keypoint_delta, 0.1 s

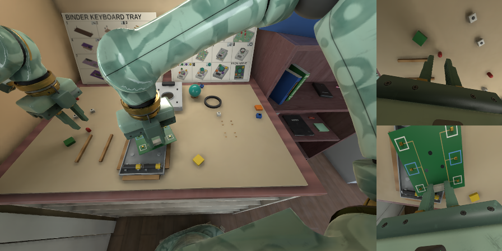R -88 299 186, 0 100 -1, 90 0 45, 22. L -345 302 258, 1 100 -1, 23 0 97, 25. Base. Head -16 51. Camera 364, 0 78 63, 100 0 0

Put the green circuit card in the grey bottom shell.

R480501490517499513482499485 L500500500
